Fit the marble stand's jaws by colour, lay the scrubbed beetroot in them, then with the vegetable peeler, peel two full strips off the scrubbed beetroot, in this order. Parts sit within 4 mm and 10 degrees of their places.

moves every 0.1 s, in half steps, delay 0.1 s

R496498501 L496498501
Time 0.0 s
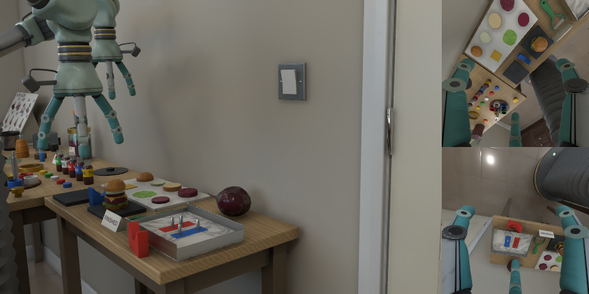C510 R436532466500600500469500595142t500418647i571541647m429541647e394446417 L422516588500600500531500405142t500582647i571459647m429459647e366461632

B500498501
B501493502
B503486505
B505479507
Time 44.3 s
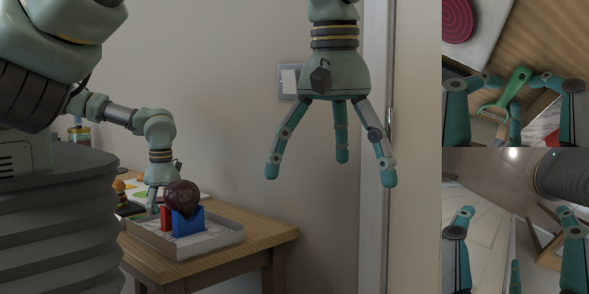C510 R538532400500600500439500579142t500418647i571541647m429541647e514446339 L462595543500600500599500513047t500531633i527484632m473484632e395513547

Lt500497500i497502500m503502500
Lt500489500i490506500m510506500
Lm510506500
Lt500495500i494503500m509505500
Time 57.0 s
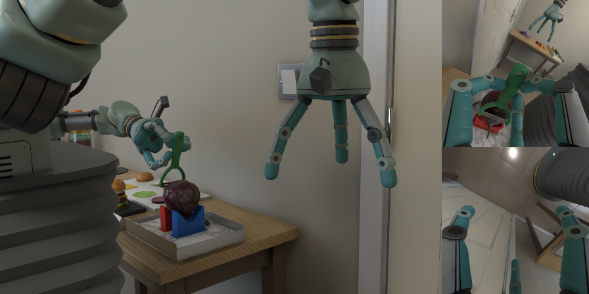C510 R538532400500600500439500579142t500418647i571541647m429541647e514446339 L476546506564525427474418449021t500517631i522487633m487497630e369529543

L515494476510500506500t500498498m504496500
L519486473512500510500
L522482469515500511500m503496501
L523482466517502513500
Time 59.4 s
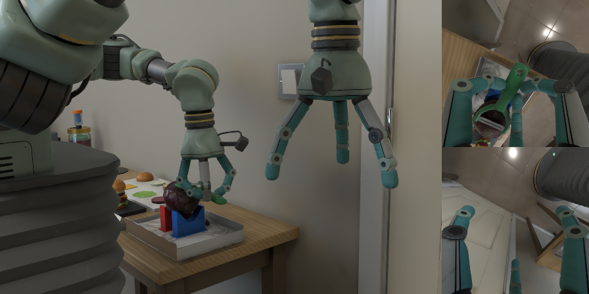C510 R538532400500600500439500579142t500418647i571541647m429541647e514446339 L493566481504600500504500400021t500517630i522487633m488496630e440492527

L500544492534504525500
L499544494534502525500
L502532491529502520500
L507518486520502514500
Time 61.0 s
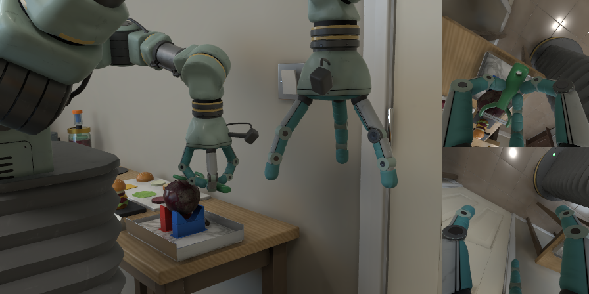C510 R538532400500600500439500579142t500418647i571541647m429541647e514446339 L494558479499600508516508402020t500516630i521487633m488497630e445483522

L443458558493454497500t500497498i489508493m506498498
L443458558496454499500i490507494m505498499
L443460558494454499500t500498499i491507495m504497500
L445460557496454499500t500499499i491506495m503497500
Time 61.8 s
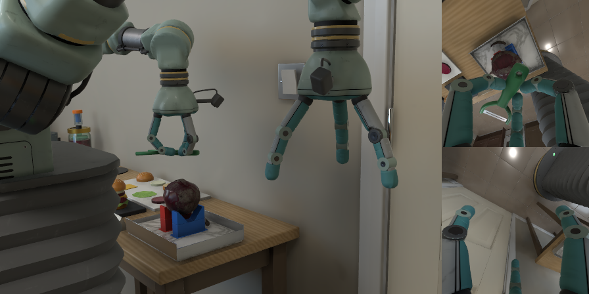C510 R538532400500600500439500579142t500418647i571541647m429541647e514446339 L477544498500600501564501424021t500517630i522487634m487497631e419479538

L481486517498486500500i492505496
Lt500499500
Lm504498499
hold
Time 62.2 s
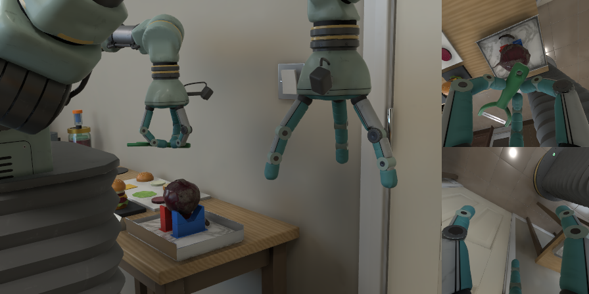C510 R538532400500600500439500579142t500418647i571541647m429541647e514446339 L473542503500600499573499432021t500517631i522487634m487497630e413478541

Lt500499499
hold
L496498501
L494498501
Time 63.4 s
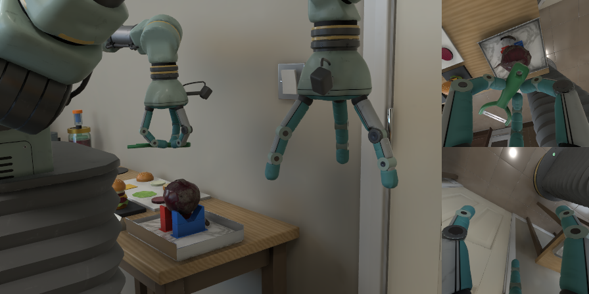C510 R538532400500600500439500579142t500418647i571541647m429541647e514446339 L473542503505600502576498435021t500517631i522487634m487497631e412479541

L507496503512472471500
L509496502513470468500
L509496504513470468500
L511496504513470466500
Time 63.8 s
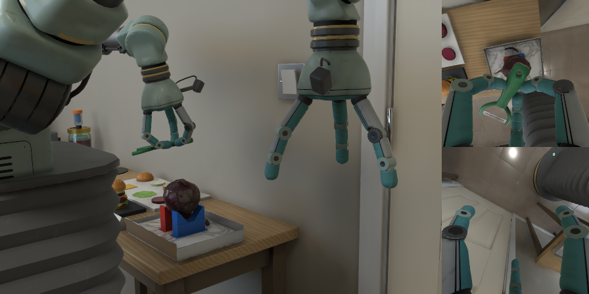C510 R538532400500600500439500579142t500418647i571541647m429541647e514446339 L475541504520598510584489447021t500517631i522487634m487497631e410480542

L511496504513470466500
L511496502513470466500
L511496502515470468500
L511496502515470468500
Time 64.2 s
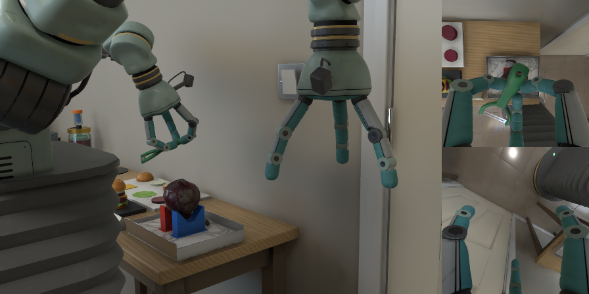C510 R538532400500600500439500579142t500418647i571541647m429541647e514446339 L478541505537590524589473462021t500517631i522487634m487497631e410481543

L513498501515470466500
L513496501513470466500
L511498502513470466500
L513496501513470466500e549468473
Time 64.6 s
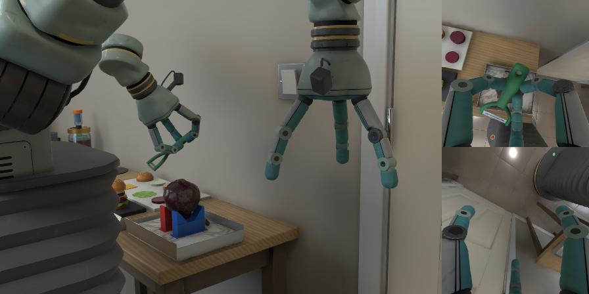C510 R538532400500600500439500579142t500418647i571541647m429541647e514446339 L481541506547580537588460474021t500517631i522487634m487497631e413481541

L512498499513472468500e563412445
L512496499512474471500e573364414
L508496500511478475500e572364402
L505498503508482482500e561394406
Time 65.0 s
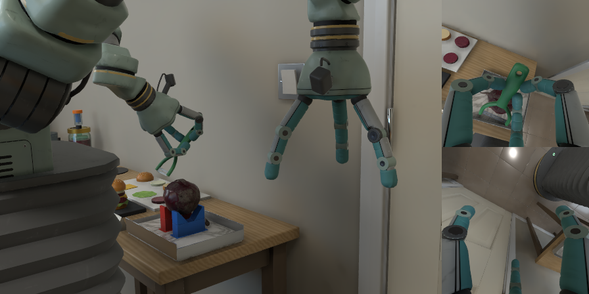C510 R538532400500600500439500579142t500418647i571541647m429541647e514446339 L484540506554566552582444485021t500517631i522487634m487497631e426463529

L507510511504488489500e547436428
L512524516e537464447
L514530517e526488472
L514526515497498503500
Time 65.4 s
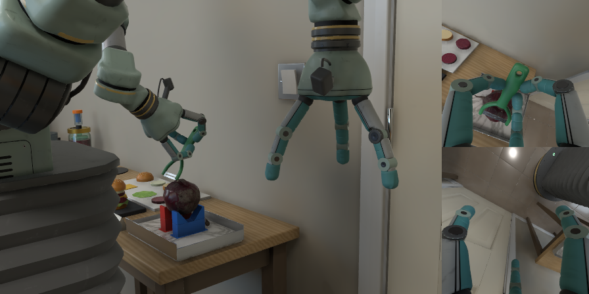C510 R538532400500600500439500579142t500418647i571541647m429541647e514446339 L486543508555562556580441488021t500517631i522487634m487497631e434454518

L516516517494500510500
L521508520489500517500
L528508524482500522500i492506495m503497500
L532512526477498526500
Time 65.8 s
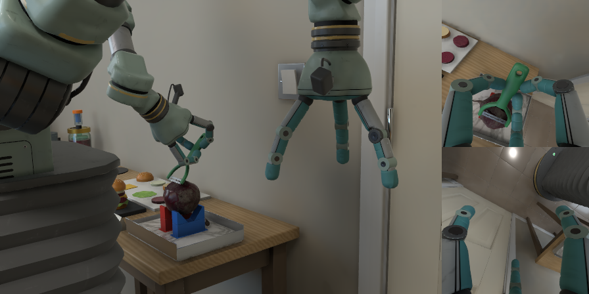C510 R538532400500600500439500579142t500418647i571541647m429541647e514446339 L490546511549569553584447491021t500517631i522487634m488497630e431455520

L530514524477500526500
L525514519481500523500
L520512516482500522500
L518514515484500520500
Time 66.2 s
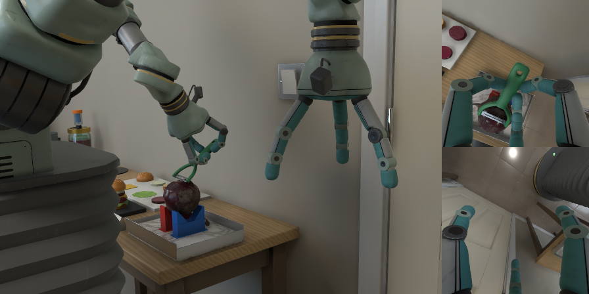C510 R538532400500600500439500579142t500418647i571541647m429541647e514446339 L495549515537582544591459497021t500517631i522488634m488497630e429458524

L516514515484500520500m503498499e504534518
L514518515484500520500e506538517
L514518515484500520500
L513518513484500520500
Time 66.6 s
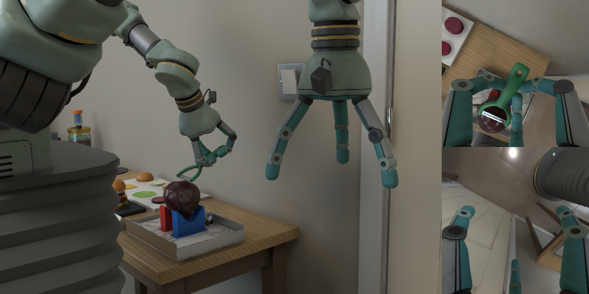C510 R538532400500600500439500579142t500418647i571541647m429541647e514446339 L497552517528589537595470501021t500517631i522488634m488497630e429461526

L513518511484500520500
L512518510484500520500
L511520512484500520500
L513520511484500520500
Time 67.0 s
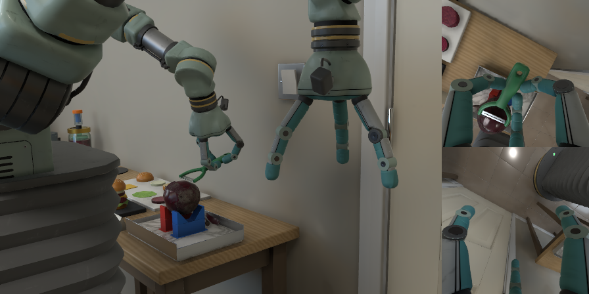C510 R538532400500600500439500579142t500418647i571541647m429541647e514446339 L500557519515595527599484503021t500517631i522488634m488497630e433467526

L516518517482498522500
L518510518481498525500
L513484513480500519500i491505495m504498498
L503462503479500509500
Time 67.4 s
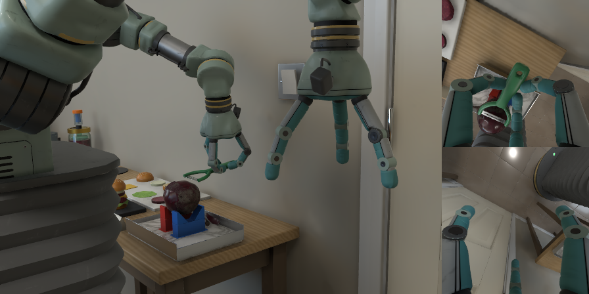C510 R538532400500600500439500579142t500418647i571541647m429541647e514446339 L503559521503598518600496505021t500517631i522488634m488497630e437471525

L496460499486500501500
hold
hold
hold
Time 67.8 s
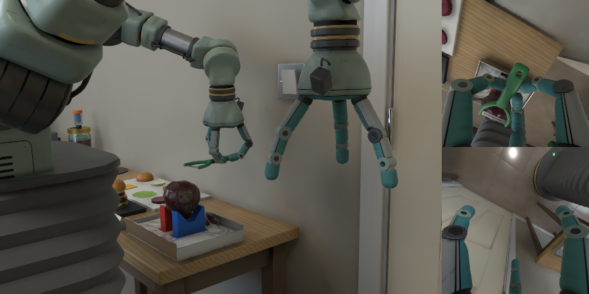C510 R538532400500600500439500579142t500418647i571541647m429541647e514446339 L503554521501600510600499505021t500517631i522487634m488497630e436471525

hold
hold
hold
L477500509498500500500
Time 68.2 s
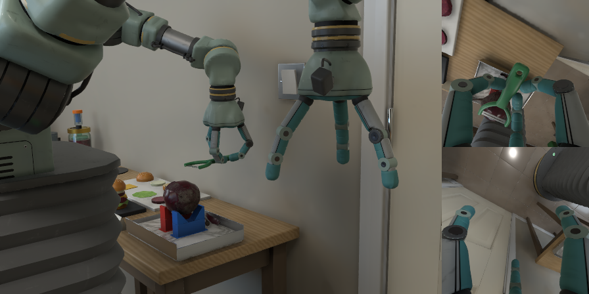C510 R538532400500600500439500579142t500418647i571541647m429541647e514446339 L503554521500599510600499505021t500517631i522487634m488497630e437471525

L457504520
L428510537496500501500
L406514548494500499500
L389518555492498500500
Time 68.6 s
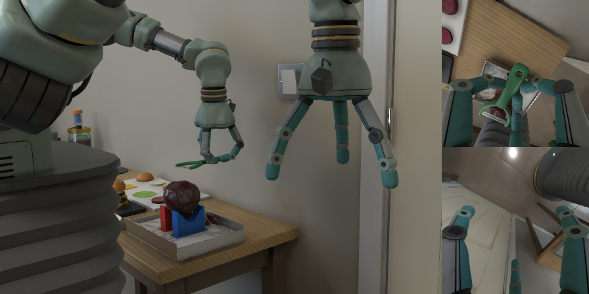C510 R538532400500600500439500579142t500418647i571541647m429541647e514446339 L496556525500600509600499505021t500517631i522487634m488497630e432471528

L382520557490498500500
L382524559490498500500e392530557
L386528556e392536551
L400542549492500502500
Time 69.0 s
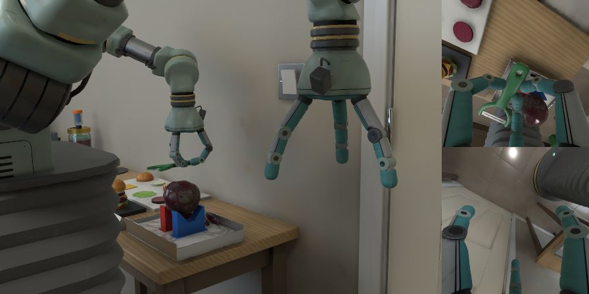C510 R538532400500600500439500579142t500418647i571541647m429541647e514446339 L477560535500600503600499506021t500517631i522487634m488497630e414472539

L418556539494500501500e429550530
L443570527e458566524
L463578518e477566517
L481582508e500560510
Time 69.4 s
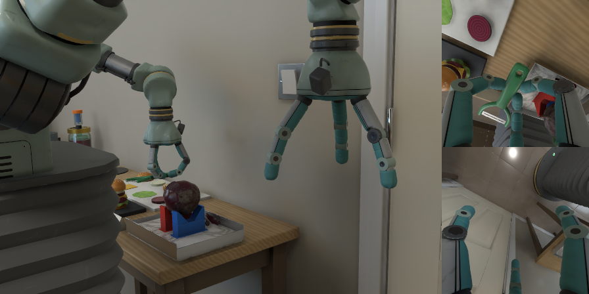C510 R538532400500600500439500579142t500418647i571541647m429541647e514446339 L463570541500600500600500506021t500517631i522487634m488497630e399481545

L490584502
L498586498
L498584498
L500574498
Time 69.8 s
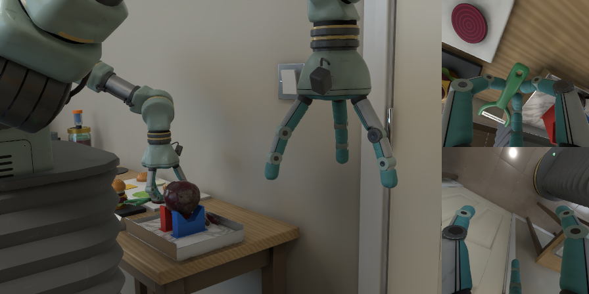C510 R538532400500600500439500579142t500418647i571541647m429541647e514446339 L462585542499600500600501506021t500517631i522487634m488497630e400490547

L498558498
L498534498
L498516498
hold
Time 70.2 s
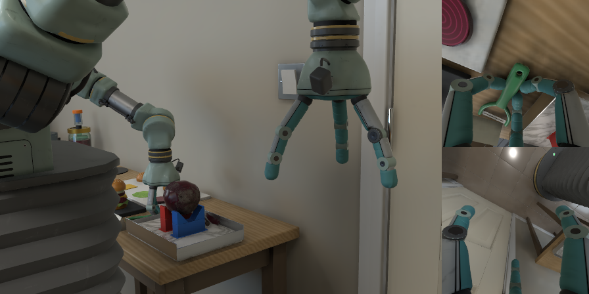C510 R538532400500600500439500579142t500418647i571541647m429541647e514446339 L462594542500600500600500506021t500517631i522487633m487497630e402498547

L498500498t500498499i490506495m505499498
hold
Li492505496m504499498
Lt500499500i497502499m501500500
Lt500501500i501500500m499499500
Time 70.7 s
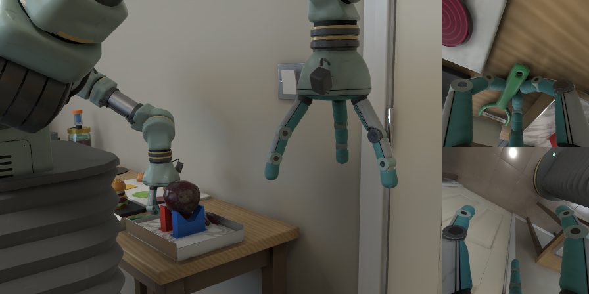C510 R538532400500600500439500579142t500418647i571541647m429541647e514446339 L462594542500600500600500506021t500517631i522487633m487497630e402498547

Lt500503500i502499500m498498500
Lt500504500i503499500m497498500
Lt500505500i503498500m496497500
Lt500512502i509495504m486489501
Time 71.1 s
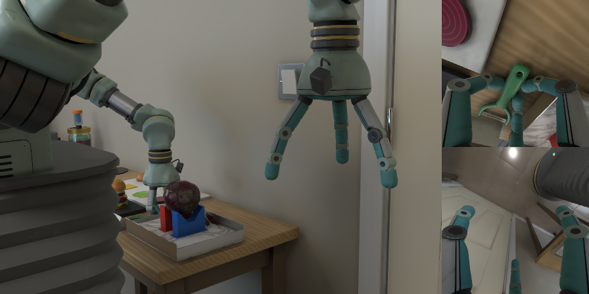C510 R538532400500600500439500579142t500418647i571541647m429541647e514446339 L462595542500600500600500506026t500520631i524486633m485496630e402498547

Lt500510502i509495505m488490502
L498498498i510494505m492492502
Li509495504
Li509495504
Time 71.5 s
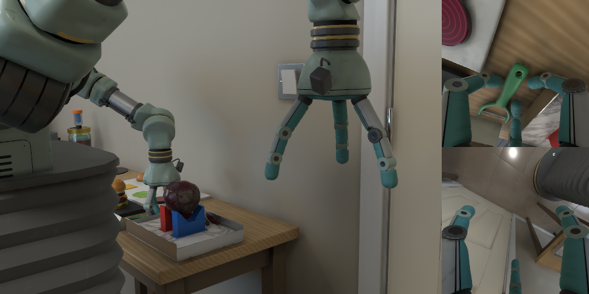C510 R538532400500600500439500579142t500418647i571541647m429541647e514446339 L462594542500600500600500506047t500531633i529483635m474485632e402498547

Li508495504
Li508495504
Li508496504
Li508496504
Li508496504
L496502501
L494484501
L494462501i507497504
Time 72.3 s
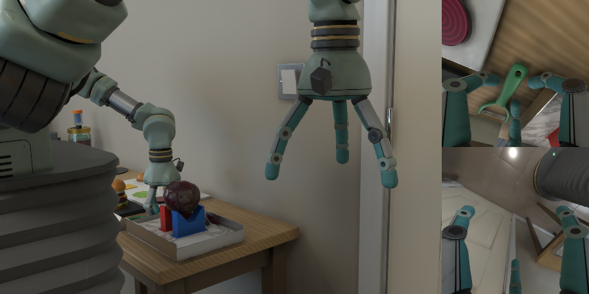C510 R538532400500600500439500579142t500418647i571541647m429541647e514446339 L462594542500600501600500506049t500531633i531482636m474485632e403497547

L494426501
L495396497i495503497
L482378485i491505493
L465376473i491505493
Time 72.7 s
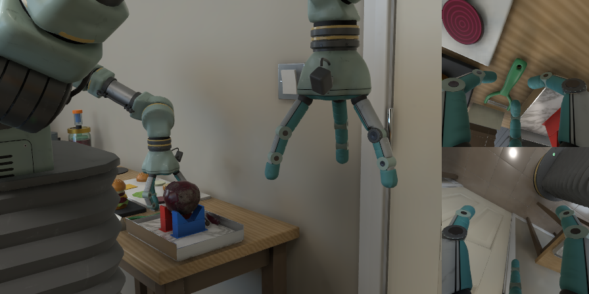C510 R538532400500600500439500579142t500418647i571541647m429541647e514446339 L462584542500600500600500506053t500531633i536479639m474485632e400492547

L450386460t500501501e446430496
L443398455
L448420460
L460442470t500499499i499500500
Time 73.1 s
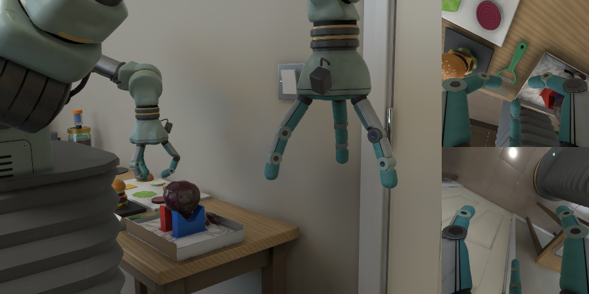C510 R538532400500600500439500579142t500418647i571541647m429541647e514446339 L455565537500600500600500506047t500532633i528484633m474485632e390480547

L476468483
hold
hold
hold
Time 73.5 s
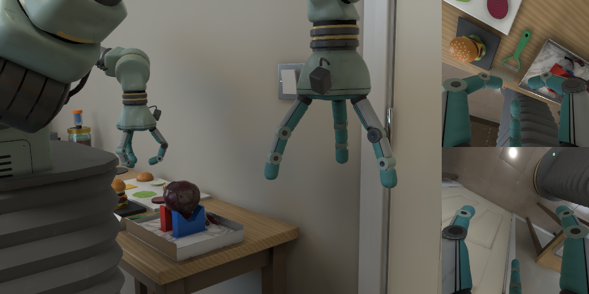C510 R538532400500600500439500579142t500418647i571541647m429541647e514446339 L450557533500600500600500506046t500531633i527484633m474485632e384476546

hold
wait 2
L500496498
L501496496
hold
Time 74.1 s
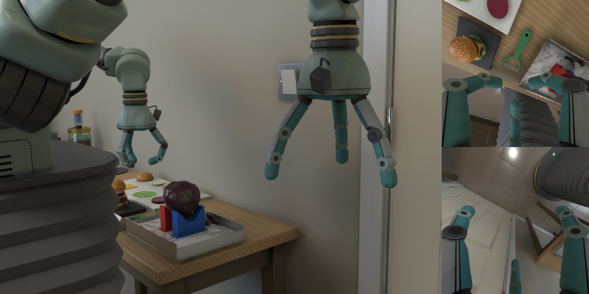C510 R538532400500600500439500579142t500418647i571541647m429541647e514446339 L450557533500600500600500506046t500531632i527484633m474485632e385476546

hold
hold
hold
hold
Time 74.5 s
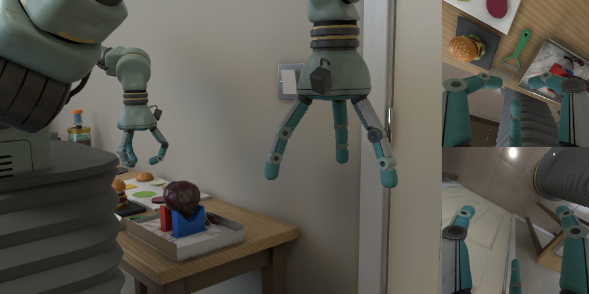C510 R538532400500600500439500579142t500418647i571541647m429541647e514446339 L450557533500600500600500506046t500531632i527484633m474485632e385476546

hold
hold
hold
hold
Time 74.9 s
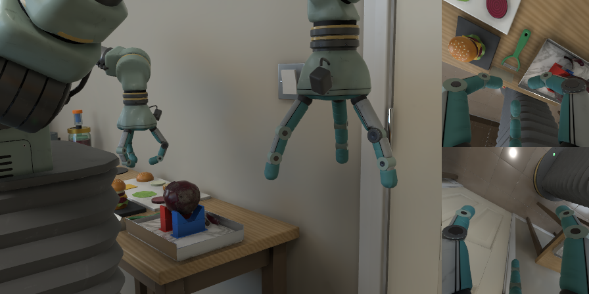C510 R538532400500600500439500579142t500418647i571541647m429541647e514446339 L450557533500600500600500506046t500531632i527484633m474485632e385476546

hold
hold
hold
hold
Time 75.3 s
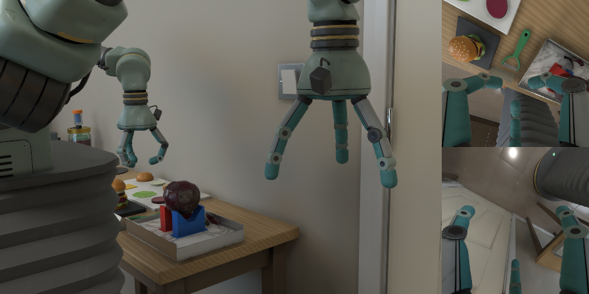C510 R538532400500600500439500579142t500418647i571541647m429541647e514446339 L450557533500600500600500506046t500531632i527484633m474485632e385476546

done
